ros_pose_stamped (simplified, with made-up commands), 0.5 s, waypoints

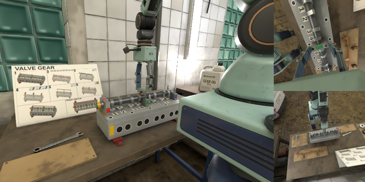R 424 30 1004, 0 0 -100, 100 0 0, 71. Base. Camera -89 393 1159, 81 -52 -27, -53 -85 2
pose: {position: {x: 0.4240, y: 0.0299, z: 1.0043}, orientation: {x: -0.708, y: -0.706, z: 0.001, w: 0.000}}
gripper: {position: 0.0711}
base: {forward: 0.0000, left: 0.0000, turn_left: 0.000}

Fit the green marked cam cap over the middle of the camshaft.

pose: {position: {x: 0.4241, y: 0.0300, z: 0.9909}, orientation: {x: -0.708, y: -0.706, z: -0.001, w: -0.003}}
gripper: {position: 0.0615}
